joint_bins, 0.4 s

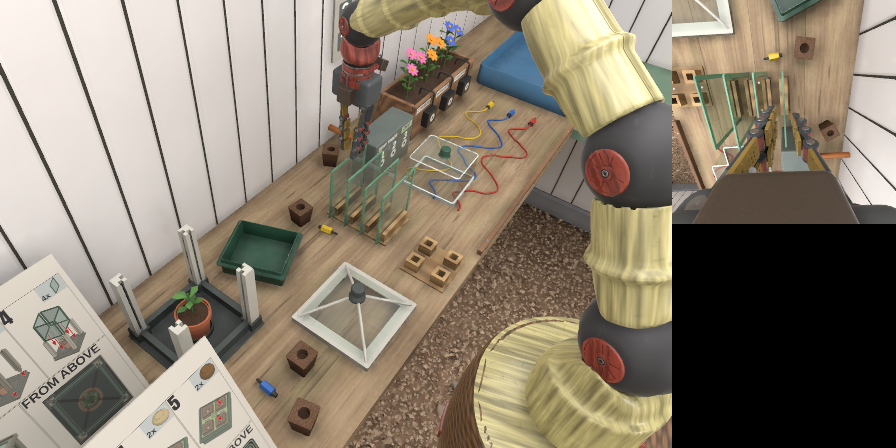R joints 40 27 24 73 1 54 -116, 574 -432 188, 1 -1 -100, 97 -25 1, 22. Torso joints 256. Camera 290 434 879, 23 -65 -72, -92 -38 5

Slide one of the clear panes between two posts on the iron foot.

128 137 133 127 128 115 128 0 128
